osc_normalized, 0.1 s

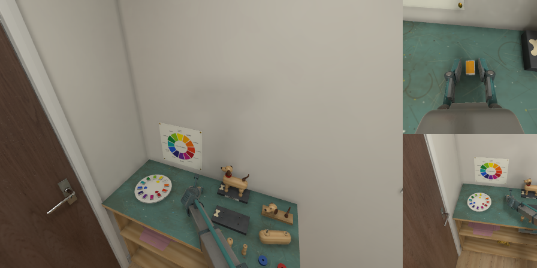R 760 535 25, 81 14 -56, 17 -98 0, 36. Base. Camera 38 205 894, 79 34 -51, 39 -92 0

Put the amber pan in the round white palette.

[0.000, 0.000, 0.000, 0.000, 0.000, 0.000, 0.66, 0.000, 0.000, 0.000]
